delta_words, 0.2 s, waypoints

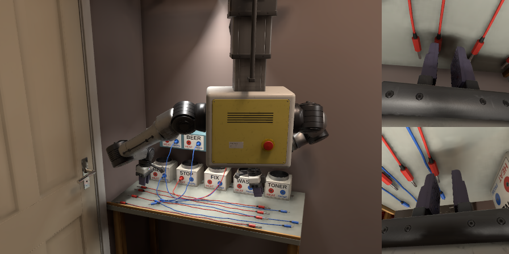R 333 768 1572, 20 98 -7, 35 0 94, 21. L -266 768 1725, -11 99 6, -43 0 -90, 21. Base. Camera 838, 0 26 97, 100 1 0

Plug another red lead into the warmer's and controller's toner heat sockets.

R right 1 down 5 near 3 L right 1 down 4 away 7 ccw 1 B500500500
